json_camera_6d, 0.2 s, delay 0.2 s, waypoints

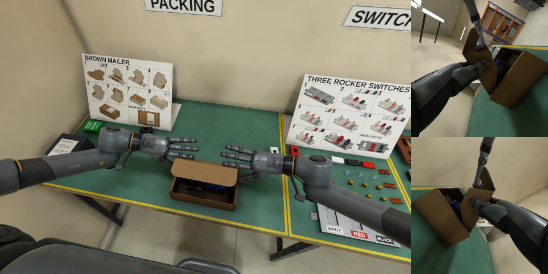R 139 103 668, -44 14 89, -87 -31 -39, 48, tips 70 87 86, 34 146 92, 6 157 97, -22 147 93. L -108 63 698, 55 25 80, -83 7 55, 44, tips 70 -88 86, 33 -144 95, 6 -154 101, -22 -148 93. Base. Head 10 52. Camera 1514, 0 -62 -79
{"right": {"position": [0.139, 0.103, 0.668], "rotation": [-0.220, 0.940, -0.260, -0.869, -0.310, -0.386], "gripper": 0.048, "thumb": [0.070, 0.087, 0.086], "index": [0.034, 0.146, 0.092], "middle": [0.006, 0.157, 0.097], "ring": [-0.022, 0.147, 0.093]}, "left": {"position": [-0.108, 0.063, 0.698], "rotation": [-0.084, 0.965, -0.248, -0.832, 0.069, 0.551], "gripper": 0.044, "thumb": [0.070, -0.088, 0.086], "index": [0.033, -0.144, 0.095], "middle": [0.006, -0.154, 0.101], "ring": [-0.022, -0.148, 0.093]}, "base": [0.000, 0.000, 0.000], "head": [0.175, 0.907]}

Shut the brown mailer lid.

{"right": {"position": [0.141, 0.121, 0.671], "rotation": [-0.231, 0.947, -0.223, -0.872, -0.303, -0.385], "gripper": 0.047, "thumb": [0.070, 0.088, 0.086], "index": [0.034, 0.149, 0.086], "middle": [0.006, 0.157, 0.097], "ring": [-0.022, 0.147, 0.093]}, "left": {"position": [-0.115, 0.079, 0.704], "rotation": [-0.085, 0.973, -0.215, -0.826, 0.052, 0.561], "gripper": 0.044, "thumb": [0.070, -0.088, 0.086], "index": [0.034, -0.147, 0.090], "middle": [0.006, -0.156, 0.097], "ring": [-0.022, -0.148, 0.093]}, "base": [0.000, 0.000, 0.000], "head": [0.175, 0.906]}
